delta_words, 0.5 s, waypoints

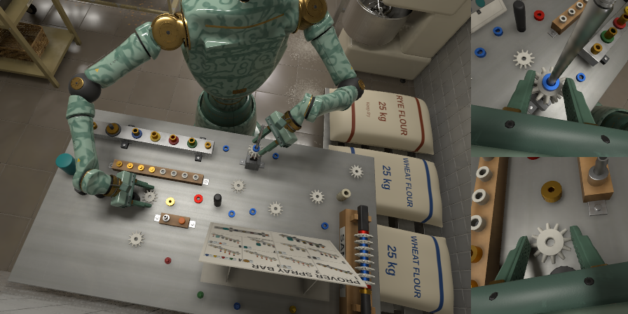R -241 1012 297, 70 71 -2, -3 1 -100, 55. L 138 879 440, -65 70 -30, -41 1 91, 38. Base. Camera 1029, 6 91 41, 100 -6 0

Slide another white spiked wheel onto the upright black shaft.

R right 22 up 58 away 8 tipaway 0 close 10 L right 47 up 1 away 18 tipaway 0 B500500500
